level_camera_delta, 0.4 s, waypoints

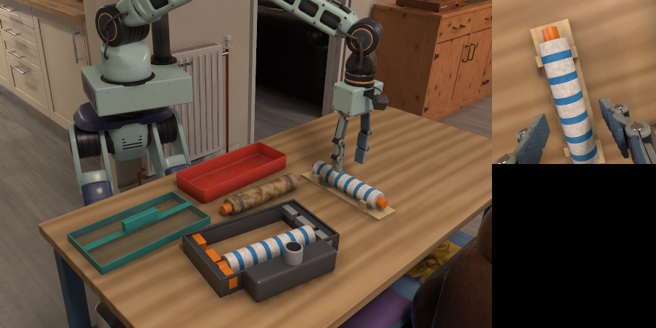R 246 512 1018, 0 100 0, -80 0 -60, 64. Base. Camera 611, 1 46 89, 100 -2 0

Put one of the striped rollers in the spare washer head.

R502557505500500500500 B500500500
